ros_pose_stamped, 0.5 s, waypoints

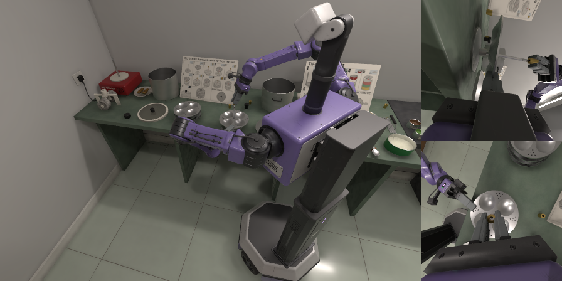R 537 -32 181, 13 40 -91, 95 -30 0, 16. L 476 36 52, 38 -92 0, 0 0 100, 3. Base. Camera -289 617 871, 63 -36 -69, -54 -84 -6
right_pose: {position: {x: 0.5366, y: -0.0319, z: 0.1807}, orientation: {x: -0.788, y: -0.577, z: -0.174, w: 0.129}}
right_gripper: {position: 0.0162}
left_pose: {position: {x: 0.4762, y: 0.0361, z: 0.0519}, orientation: {x: 0.693, y: 0.138, z: 0.138, w: 0.694}}
left_gripper: {position: 0.0027}
base: {forward: 0.0000, left: 0.0000, turn_left: 0.000}

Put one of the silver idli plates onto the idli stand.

right_pose: {position: {x: 0.5368, y: -0.0319, z: 0.1726}, orientation: {x: -0.787, y: -0.577, z: -0.174, w: 0.129}}
right_gripper: {position: 0.0001}
left_pose: {position: {x: 0.4761, y: 0.0363, z: 0.0307}, orientation: {x: 0.693, y: 0.138, z: 0.137, w: 0.694}}
left_gripper: {position: 0.0177}
